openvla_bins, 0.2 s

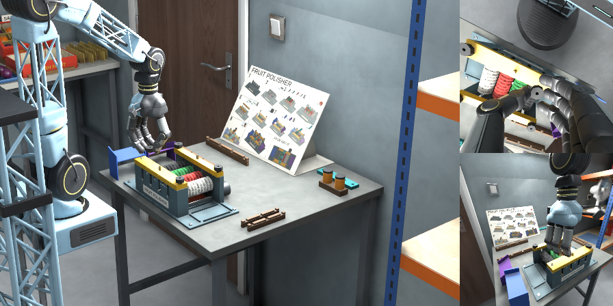R -248 -25 2375, 0 92 39, -87 -20 45, 22, tips 0 -22 176, 30 14 176, 0 23 179, -30 13 176. Base. Camera 1104, 0 -92 -40

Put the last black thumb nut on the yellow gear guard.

117 124 136 128 78 106 12 128 128 128 128 128 128 128 128 128 128 128 128 128 128 128
